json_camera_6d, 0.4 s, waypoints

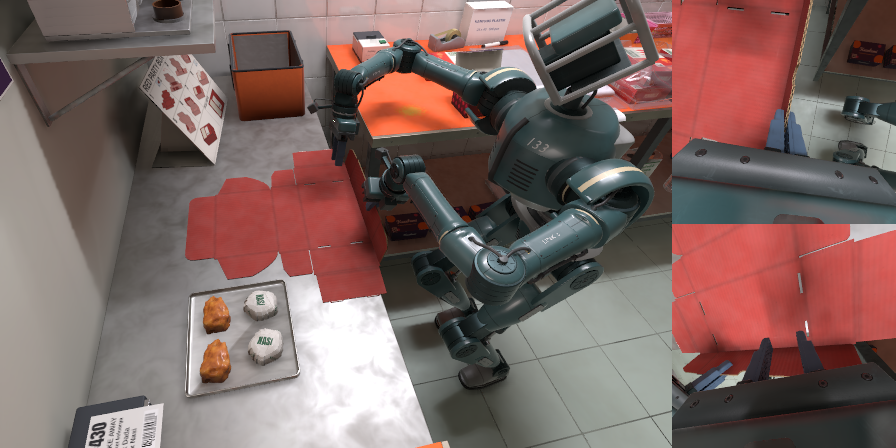R 3 -185 1150, -14 87 48, -22 -50 84, 35. L 94 -48 1078, -30 35 89, 95 4 31, 3. Base. Camera 1588, 3 -70 -71
{"right": {"position": [0.003, -0.185, 1.150], "rotation": [-0.966, -0.015, -0.260, -0.218, -0.497, 0.840], "gripper": 0.035}, "left": {"position": [0.094, -0.048, 1.078], "rotation": [-0.070, -0.937, 0.342, 0.950, 0.042, 0.310], "gripper": 0.003}, "base": [0.000, 0.000, 0.000]}

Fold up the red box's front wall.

{"right": {"position": [0.033, -0.234, 1.168], "rotation": [-0.976, 0.127, -0.178, -0.213, -0.372, 0.904], "gripper": 0.000}, "left": {"position": [0.085, -0.048, 1.078], "rotation": [-0.178, -0.929, 0.324, 0.977, -0.128, 0.170], "gripper": 0.000}, "base": [0.000, 0.000, 0.000]}
